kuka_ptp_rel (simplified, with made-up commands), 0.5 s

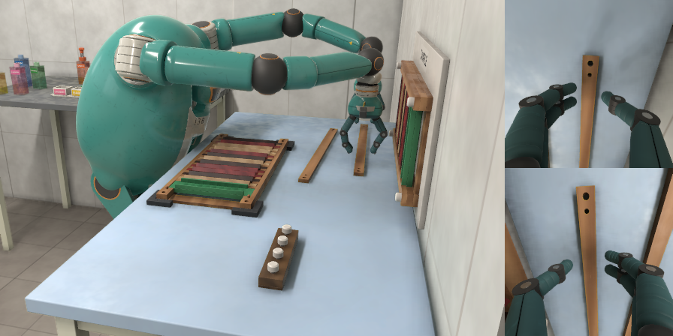R joints 103 25 -65 50 -99 93 46, 619 -36 46, 0 0 -100, -100 1 0, 47, tips 0 -33 145, 12 31 147, -12 31 147. L joints 111 59 -100 65 -70 76 26, 620 294 46, 0 0 -100, 100 0 0, 36, tips 0 27 146, 12 -26 147, -12 -26 147. Torso joints 433. Base. Camera 621 -1336 458, -22 91 -35, 97 24 1

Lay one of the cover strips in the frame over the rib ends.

R: PTP_REL {A1 -0.93, A2 -0.67, A3 -0.30, A4 -1.19, A5 -0.18, A6 -0.97, A7 -0.74}
R: GRIP(39.2)
R: SET_thumb({thumb_x 0.0, thumb_y 4.3, thumb_z -0.2})
R: SET_index({index_x 0.0, index_y -4.6, index_z 0.1})
R: SET_middle({middle_x 0.0, middle_y -4.6, middle_z 0.1})
L: PTP_REL {A1 -1.35, A2 -0.37, A3 0.22, A4 -0.60, A5 0.08, A6 -0.96, A7 -0.80}
L: GRIP(36.1)
